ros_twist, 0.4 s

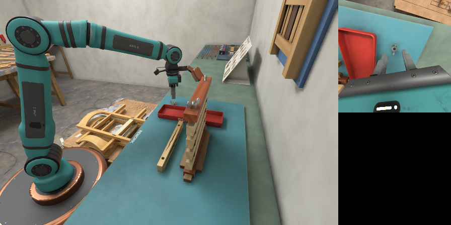R 586 489 846, 0 0 -100, -43 90 0, 40. Camera 889 -302 1270, -33 78 -54, 93 36 -4

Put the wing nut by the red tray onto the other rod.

twist: {linear: {x: -0.003, y: -0.001, z: -0.089}, angular: {x: 0.00, y: 0.00, z: 0.07}}
gripper: {position: 0.040}
